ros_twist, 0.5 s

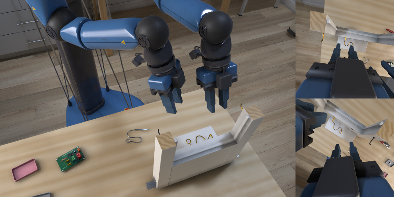R 618 -77 291, 33 9 -94, 31 -95 2, 31. L 701 14 284, 36 -10 -93, -40 -91 -6, 28. Base. Camera 857 -413 832, -44 43 -79, 69 72 1

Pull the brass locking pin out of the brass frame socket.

right_twist: {linear: {x: 0.000, y: 0.000, z: -0.090}, angular: {x: 0.00, y: 0.00, z: 0.00}}
right_gripper: {position: 0.031}
left_twist: {linear: {x: 0.000, y: 0.000, z: -0.090}, angular: {x: 0.00, y: 0.00, z: 0.00}}
left_gripper: {position: 0.028}
cmd_vel: {linear: {x: 0.000, y: 0.000}, angular: {z: 0.000}}
